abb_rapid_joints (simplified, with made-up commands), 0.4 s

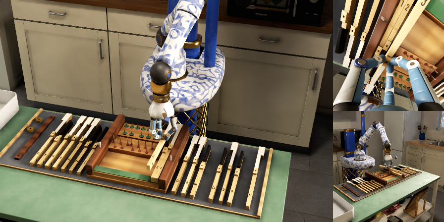R joints -49 34 -47 114 40 43 70, 489 93 112, 8 4 -100, -2 -100 -5, 6, tips 0 -15 146, 5 7 143, -5 7 143. Torso joints 519. Base. Camera 1909 507 1197, -80 -23 -55, -27 96 1
MoveAbsJ [-48.8,34.5,-47.0,113.8,40.2,43.2,69.6], v10, fine, tool0;
g_MoveTo 6.0;
Set_thumb [0.0,-15.2,146.2];
Set_index [5.1,7.2,143.1];
Set_middle [-5.1,7.4,142.5];
Set_torso [519.1];
Set_base [0.0,0.0,0.0];

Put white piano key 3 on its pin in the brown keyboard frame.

MoveAbsJ [-48.4,34.8,-46.3,114.1,40.8,42.5,69.0], v10, fine, tool0;
g_MoveTo 14.0;
Set_thumb [0.0,9.6,131.3];
Set_index [-15.1,-8.9,125.0];
Set_middle [14.8,-8.7,125.4];
Set_base [0.1,0.0,0.0];
